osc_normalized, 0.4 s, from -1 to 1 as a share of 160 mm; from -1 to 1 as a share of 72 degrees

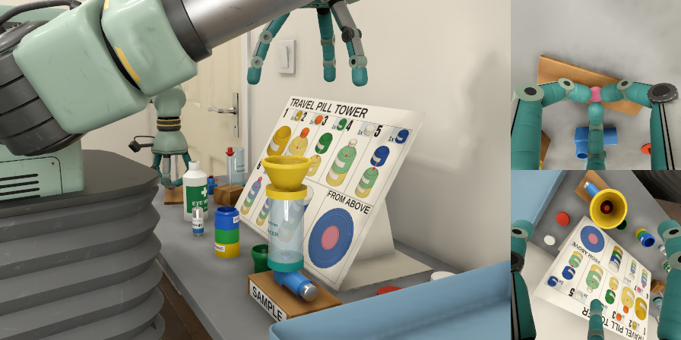R 402 -199 324, 0 0 -100, 0 100 0, 142, tips 0 -82 147, 71 41 147, -71 41 147. L 471 400 26, 0 0 -100, -38 93 0, 12, tips 0 14 133, 12 -7 132, -12 -7 132. Base. Camera -51 -686 340, 57 79 -22, 81 -59 0

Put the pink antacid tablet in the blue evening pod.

[0.000, 0.000, 0.000, 0.000, 0.000, 0.000, -1.00, 0.000, 0.000, 0.000, 0.000, 0.000, 0.000, 0.000, 0.000, 0.000, -0.158, -0.366, 0.411, -0.001, -0.002, -0.100, 1.00, 0.000, 0.000, 0.000, 0.000, 0.000, 0.000, 0.000, 0.000, 0.000, 0.000, 0.000, 0.000]
